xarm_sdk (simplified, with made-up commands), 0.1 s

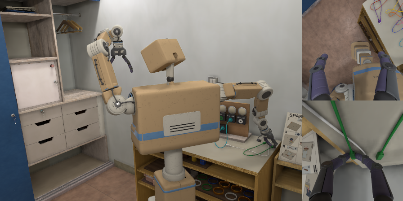R 113 -787 16, 3 -53 -85, 100 6 -1, 10, tips 0 -13 146, 0 13 147. L 333 197 588, 15 -1 -99, 0 -100 1, 126, tips 0 75 146, 0 -74 147. Base. Camera -1090 443 741, 93 -28 -23, -30 -95 -5
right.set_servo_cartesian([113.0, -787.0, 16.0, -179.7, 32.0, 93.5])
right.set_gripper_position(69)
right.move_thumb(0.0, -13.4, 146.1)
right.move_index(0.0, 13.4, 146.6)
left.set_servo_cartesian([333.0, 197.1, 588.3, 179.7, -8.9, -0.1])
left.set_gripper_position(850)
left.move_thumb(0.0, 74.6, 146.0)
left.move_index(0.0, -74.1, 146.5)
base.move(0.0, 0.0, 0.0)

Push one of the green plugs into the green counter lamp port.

right.set_servo_cartesian([114.3, -787.1, 14.7, -179.9, 32.0, 93.4])
right.set_gripper_position(0)
right.move_thumb(0.0, 10.8, 132.5)
right.move_index(0.0, -22.1, 124.1)
left.set_servo_cartesian([333.4, 196.5, 588.4, 179.7, -8.8, -0.1])
